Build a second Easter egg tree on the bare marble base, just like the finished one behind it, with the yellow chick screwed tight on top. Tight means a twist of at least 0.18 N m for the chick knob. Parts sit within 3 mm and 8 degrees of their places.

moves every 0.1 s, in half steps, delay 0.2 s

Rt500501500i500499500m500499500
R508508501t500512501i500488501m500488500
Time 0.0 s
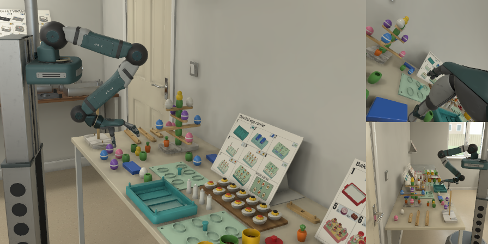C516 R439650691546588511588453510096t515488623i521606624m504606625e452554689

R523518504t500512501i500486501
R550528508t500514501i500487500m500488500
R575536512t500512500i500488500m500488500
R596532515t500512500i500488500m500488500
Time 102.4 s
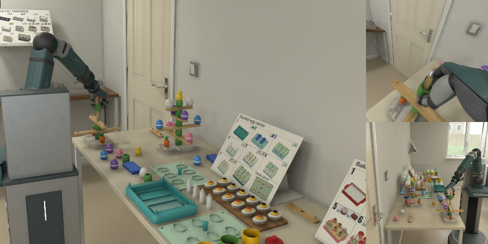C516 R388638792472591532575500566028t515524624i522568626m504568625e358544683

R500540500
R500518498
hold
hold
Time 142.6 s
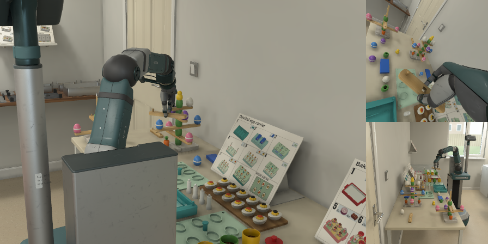C516 R488604641497600501532500595014t515527624i515567625m506545563e459547527

B506500501
B512500502
B519500502
B525500503
R500500500 B531500504
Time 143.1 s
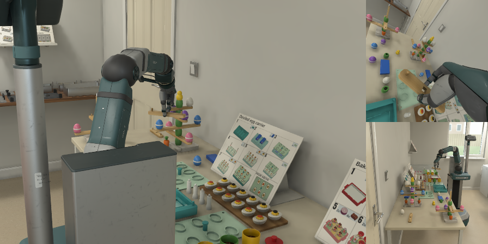C516 R486604643497600501531499595014t515527624i515567625m506545563e457547529

B537500505
B543500506
B548500507
B553500508
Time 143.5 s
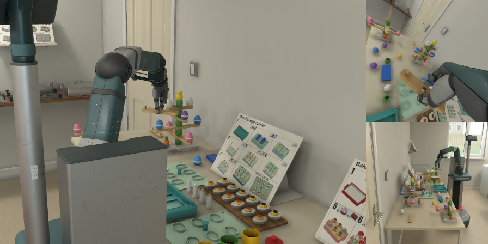C516 R478604655497600501530499595014t515527624i515567625m506545563e451547540

B557501508
B561501509
B565501508
B568500508
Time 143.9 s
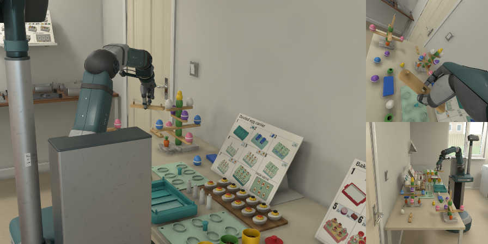C516 R463604675497600501528500596014t515527624i515567625m506545563e438547560

B570501509
B572501511
B574501510
B574501508
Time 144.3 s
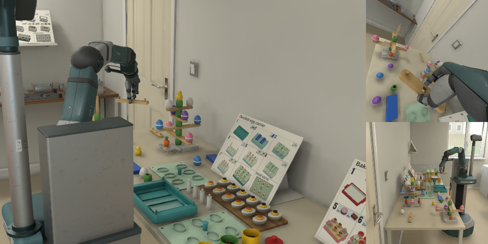C516 R443604700497600501526500597014t515527624i515567625m506545563e422547584

B575501509
B574501509
B573501510
B571501509
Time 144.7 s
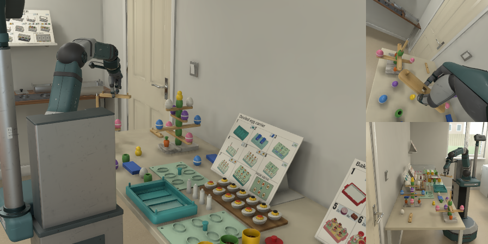C516 R421604727497600501523500597014t515527624i515567625m506545563e402547610

B569500508
B566500508
B563501510
B560501510
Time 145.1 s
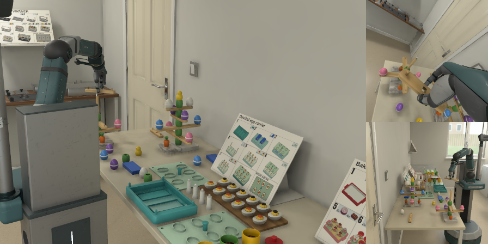C516 R399604752497600501520500598014t515527624i515567625m506545563e383547635

B556500507
B550500505
B545500506
B540500506
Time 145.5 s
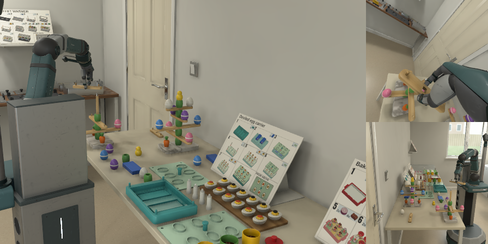C516 R378604773497600501517500598014t515527624i515567625m506545563e367547656

B535500505
B529500505
B522500504
B516500503
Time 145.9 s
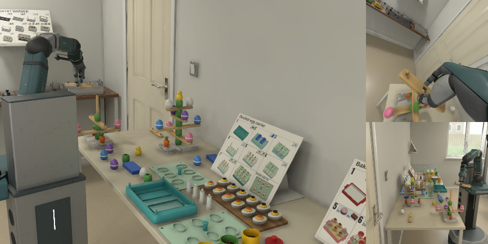C516 R365604787497600501516500599014t515527624i515567625m506545563e355547670

B509500501
B503500498
B500500486
B500500468
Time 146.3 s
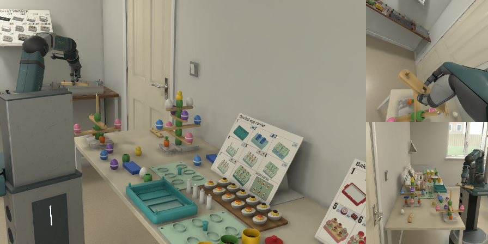C516 R359604793497600501515500599014t515527624i515567625m506545563e350547676

R502500502 B500500453
R502500502500500500500 B500500446
B500500448
B500500459
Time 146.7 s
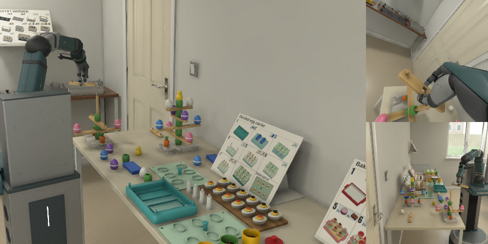C516 R373604792497600501523500597014t515527624i515567625m506545563e354547676

B500500478
R498500498
R498500498
hold
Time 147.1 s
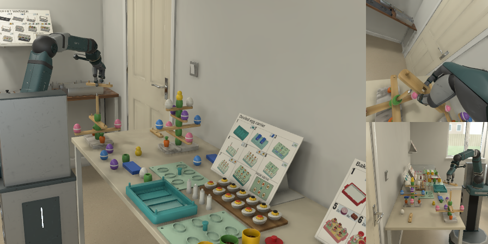C516 R393604789498600501535500594014t515527624i515567625m506545563e360547676

hold
R493516505500498500500
R484534513500496500500
R480542515500496500500
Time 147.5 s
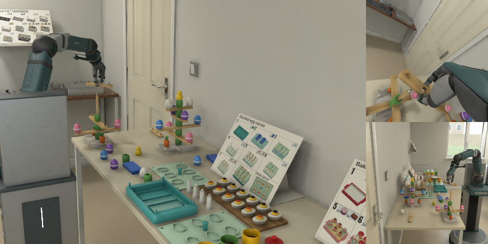C516 R392604789498600501535500594014t515527624i515567625m506545563e359547676

R484538513500496500500
R491522507
R496508503
hold
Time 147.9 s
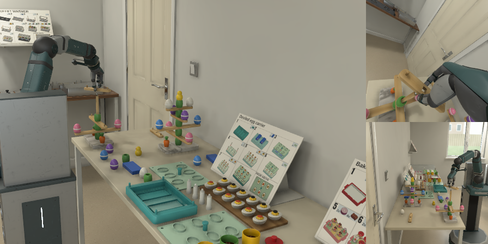C516 R389612792498600501532500595014t515527624i515567625m506545563e359548678

hold
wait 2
R502498500
hold
hold
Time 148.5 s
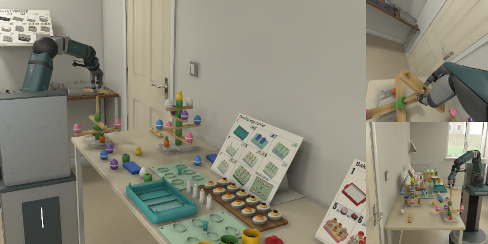C516 R388613792498600501532500595014t515527624i515567625m506545563e359549678

hold
R500508500t499507498i501493498
R500518500t499506499i501494499
R500522500t500505499i501495499m500500501
R500524500m500500502
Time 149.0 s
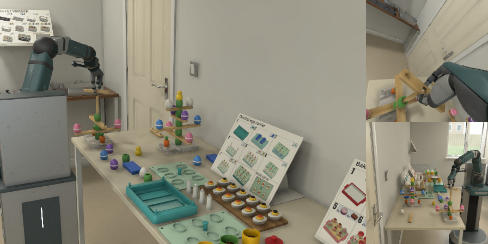C516 R388614792498600501532499595014t515527624i515567625m506545563e359549679

R500518500499494496500t501504499i501496499m500500503
R498512500499488492500i500496499
R496506501496480486500m500499502
R496502501495472481500m500499502
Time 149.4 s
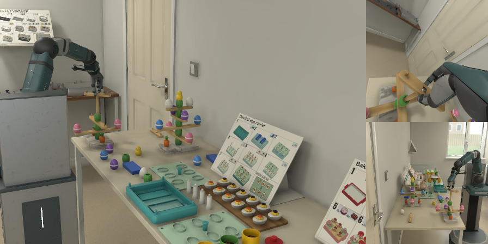C516 R389618792500600501529499596014t515527624i516568625m506545566e359549679

R496500501497470478500
R496500501499470478500t500503500i501497500
R496502499499470478500m500500501
R496502499499470478500
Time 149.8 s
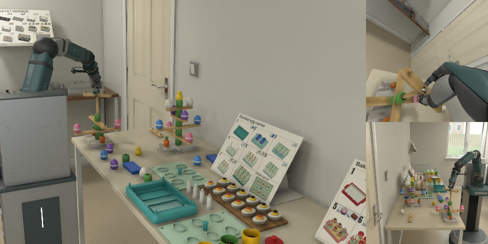C516 R388619792514599500509499600014t515527624i515568625m506543568e359549680

R496502499500470476500
R496502499502470475500
R495502497504472475500
R495500497506474475500
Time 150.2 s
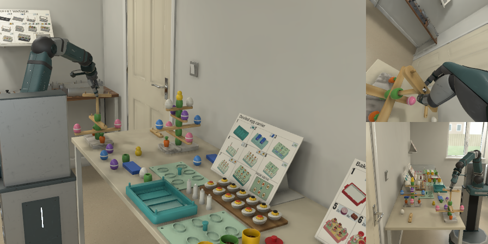C516 R388619792533594505484500599014t515526625i516568626m506543568e358548678

R495502497508474474500
R495502497508474474500
R495502497510476474500
R497504496512478474500
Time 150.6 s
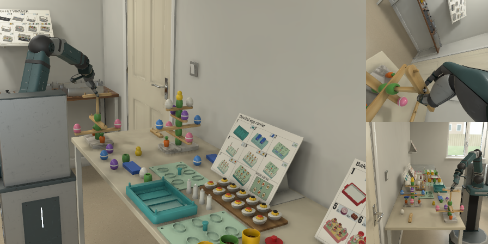C516 R388619792546587517467499594014t515526625i516568626m506543568e357547675

R497504496512480476500
R497502496509484480500
R498500498506492489500
R500500500
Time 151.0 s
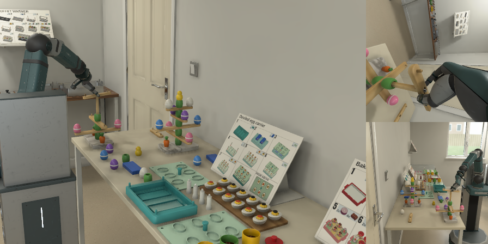C516 R387619791558575531453500588014t515526625i516568626m506543568e355545671

hold
hold
hold
R500500498498500500500
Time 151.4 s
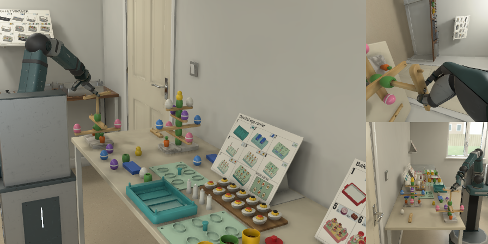C516 R387619792559573534451499587014t515526625i516568626m506543568e355545670

R502500498498502502500
R502504500
R500510500t501503499i499497499m500500501
R500512500
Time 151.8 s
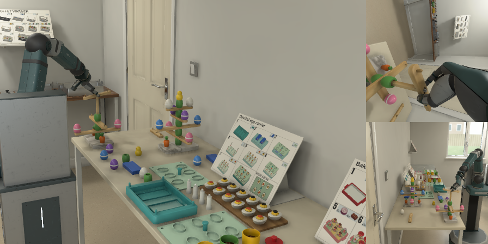C516 R388619791559574533452500588014t515526625i516568626m506543568e355545670

R500512500
R500510500
R500510500
R500512500
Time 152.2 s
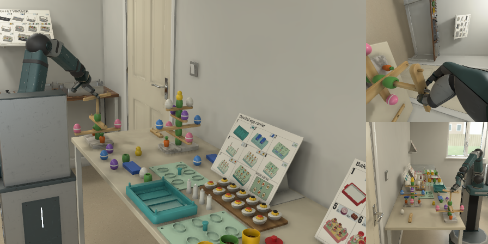C516 R388622791559574533452499588014t516526624i515568625m507543569e355545671

hold
R500504500
hold
hold
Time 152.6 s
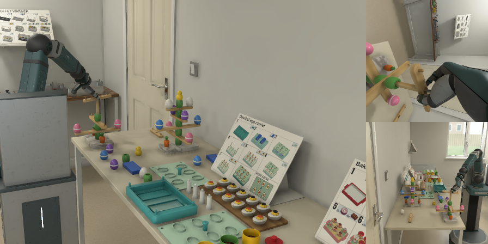C516 R388624791559574533452499588014t516526624i515568625m507543569e355545672

R500518500
R500538500
R500556500
R500564500
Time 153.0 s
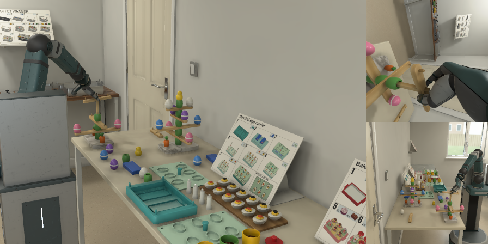C516 R388626791559574533452499588014t516526624i515568625m507543569e355546673

R500564500
R500558500
R500542500
R500526500
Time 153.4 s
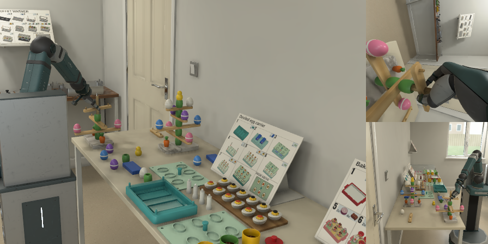C516 R388640791559574533452499588014t516526624i515568625m507543569e357548678

R500512500
Rt499503499i501496499
hold
hold
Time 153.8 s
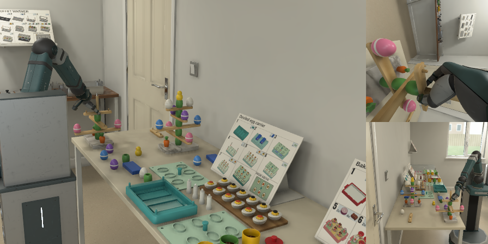C516 R388644791559574533452499588014t516527624i515568625m507543569e357550682

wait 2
R498500500t500502500i500498500
R498498500t501500500i500499500
Rt500498500i500502500
Rt500496500i500504500
Rt500493500i500507500m500500501
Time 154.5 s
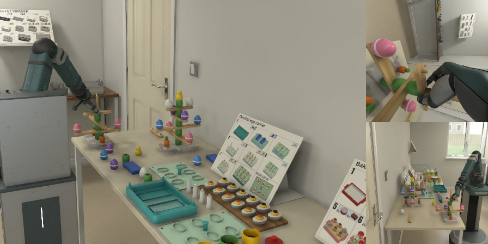C516 R387644791559574533452499588015t515526624i515568625m507543569e357550682

R500498500i500505500m500500502
R495484497500498500500i500503500m500500504
R489470494
R487464492500498500500m500500503
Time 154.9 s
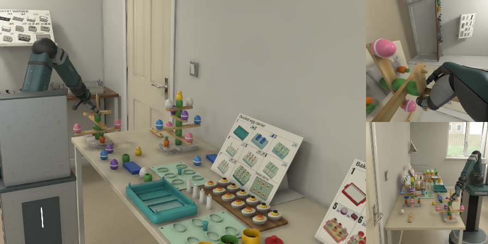C516 R387644791559574533452499588024t515520624i515575625m507543570e357550681

R489468494
R493480497
hold
hold
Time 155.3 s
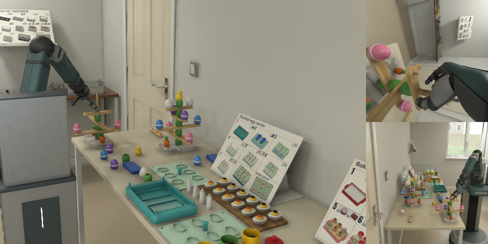C516 R385638790558574534451499587025t515518624i515575625m507543574e356547677

R500500500
Ri500501500
Rt500496501i500505501m499500504
Rt500487502i502515502m499501521
Rt500478501i504520501m498522542
Rt500476498i505520499m498555544
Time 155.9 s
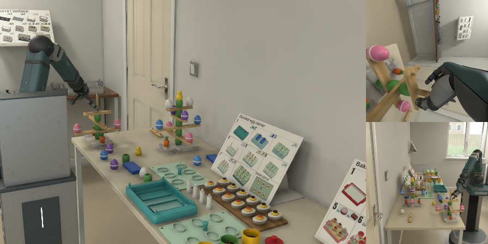C516 R385637790558574534450499587027t515517624i515577626m506543575e356547676

Rt500483497i504516497m499554528
Rm500536508
Rm500518500
Rm500509499
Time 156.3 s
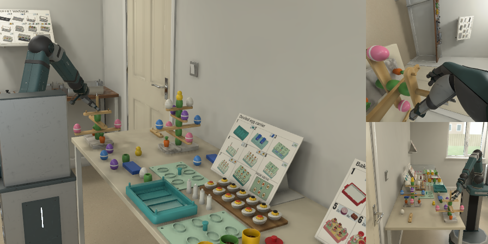C516 R385637790558574534450499587088t515492624i520602625m504588626e356547676

R498498498500500500500t500504501i500495501m500494499
R486494490500500502500t500511501i500488501m500489499
R478488475503500506500t500515501i500486501m500488500
R482484450506506509500t500512500i500489500m500487500
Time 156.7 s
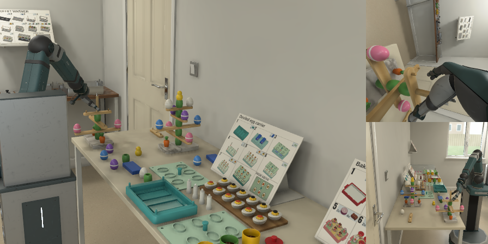C516 R385637790558574534450499587096t515489623i521604625m504603625e356547676

R495486428506510511500t500510500i500489500m500488501
R519498416504516512500t500511500i500489500m500488500
R543514412502520510500t500510500i500491500m500495500
R558528416499522508500t500503500m500496500
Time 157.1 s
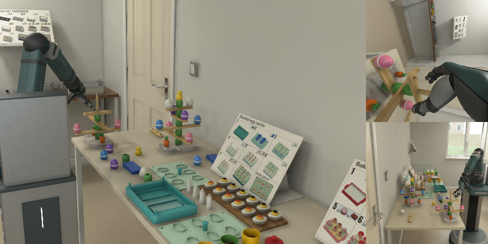C516 R381634780555576534454494589066t515505625i521588626m504586625e353543666

R564536421497524507500t500503500
R569542424497524507500t500501500i500498500m500498500
R571544426497526507500t500502500i500497500
R572546428495524505500i500498500
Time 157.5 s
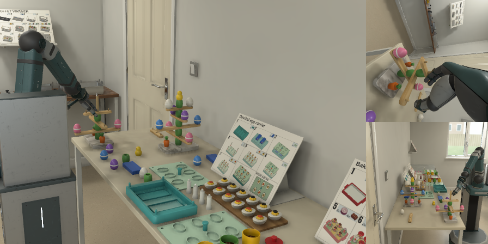C516 R391639762555579526469491595050t515513625i521579626m504579626e354541657

R574550432495524505500i501501500
R575554434495524505500
R573556434493524505500
R573558436493524505500
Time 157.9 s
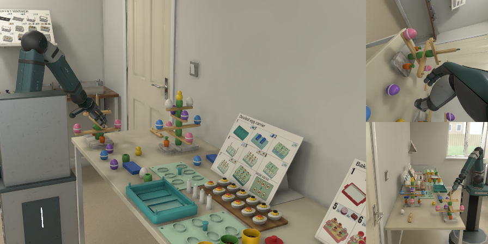C516 R405649746555582514487492599047t515515625i521577626m504578625e356541657

R573558436495524505500
R573558438495524505500
R568554443495522505500
R554542455494516503500
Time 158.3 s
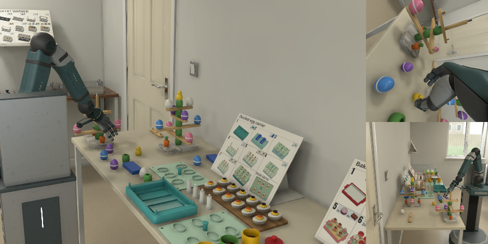C516 R420661733553585501505496600048t515515625i522578626m504578625e364544663

R537530466496512501500
R521514480498506500500
R509504493
hold
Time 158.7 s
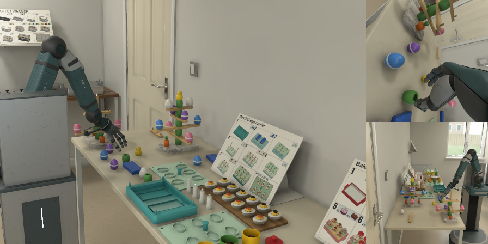C516 R430671723550586492518499598048t515515625i522578626m504578625e372547667

hold
R502500500
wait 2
R502500500
hold
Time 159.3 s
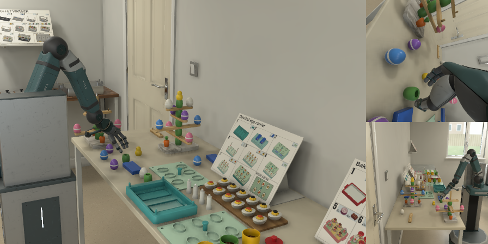C516 R432671722550586491518500598048t515515625i522578626m504578625e373547667

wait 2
R504516497500502500500
R508534497
R510542496500502500500
R510540496500502500500t500505500i500494500m500495500
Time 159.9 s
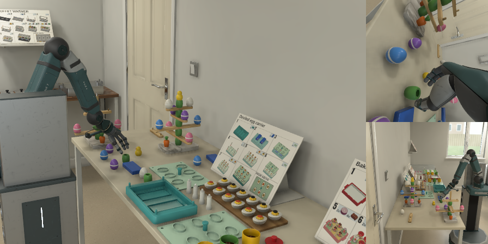C516 R432674722549586490519500598048t515515625i522578626m504578625e374548668

R510534496500502500500
R508528497500502500500t500505500i500494500m500495500
R504516497t500505500i500494500m500495500
Rt500505500i500494500m500495500
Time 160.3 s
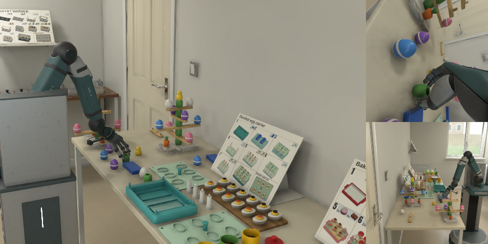C516 R434682721549586490521500598039t515519625i521573626m504574625e381552673

R500500500t500505500i500494500m500495500
Rt500500499i500499500m500495500
Rm500494500
Rt500507499i499495499m500499500
